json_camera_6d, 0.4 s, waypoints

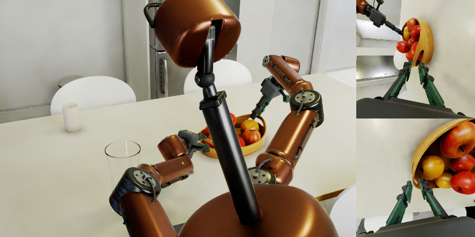R 339 -21 1905, -36 69 63, -67 28 -69, 24. L 86 87 1664, 40 -4 92, -31 93 17, 22. Camera 1618, 0 -91 -43
{"right": {"position": [0.339, -0.021, 1.905], "rotation": [0.649, 0.667, -0.365, -0.671, 0.277, -0.688], "gripper": 0.024}, "left": {"position": [0.086, 0.087, 1.664], "rotation": [0.862, 0.353, -0.363, -0.310, 0.935, 0.173], "gripper": 0.022}}

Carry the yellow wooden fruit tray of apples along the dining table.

{"right": {"position": [0.339, -0.014, 1.908], "rotation": [0.648, 0.668, -0.365, -0.671, 0.275, -0.688], "gripper": 0.024}, "left": {"position": [0.084, 0.087, 1.665], "rotation": [0.864, 0.348, -0.363, -0.304, 0.936, 0.176], "gripper": 0.022}}
